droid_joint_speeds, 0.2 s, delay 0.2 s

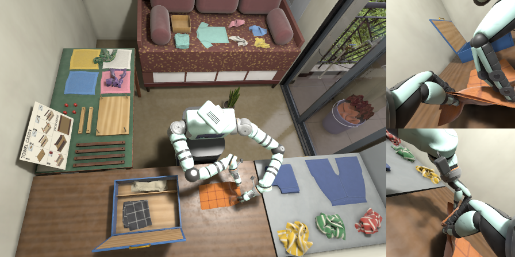R joints 103 11 -82 103 70 -106 144, 434 182 112, 16 20 -97, 97 15 19, 0, tips 11 33 105, 15 43 106, 4 41 105. L joints 48 67 -35 104 117 -51 -4, 532 179 97, -4 -40 -91, -64 72 -29, 0, tips 11 -32 106, 18 -42 105, 1 -42 106. Torso joints 162. Base. Camera 722 -300 1580, -44 13 -89, 11 99 9

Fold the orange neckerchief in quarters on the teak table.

[-0.16, 0.51, 0.12, 0.50, -0.04, 0.22, -0.12, 1.00, 0.000, 0.000, 0.000, 0.000, 0.000, 0.000, 0.000, 0.000, 0.000, 0.55, -0.20, -0.34, 0.04, -0.26, -0.39, 0.50, 1.00, 0.000, 0.000, 0.000, 0.000, 0.000, 0.000, 0.000, 0.000, 0.000, 0.000, 0.000, 0.000, 0.00]
